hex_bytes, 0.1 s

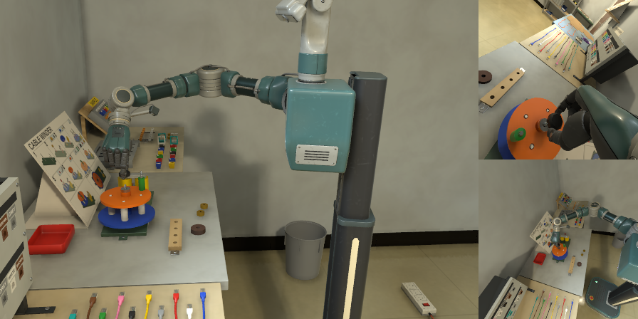R -329 469 1223, 0 100 0, 10 0 -100, 16, tips 15 25 124, 16 66 125, 6 45 63, -10 43 56, -22 41 51. Base. Camera 1456, 1 32 95, 100 -3 0

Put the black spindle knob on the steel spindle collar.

801801825800800800FDD800800800800800800800800800800800800800800800800800800
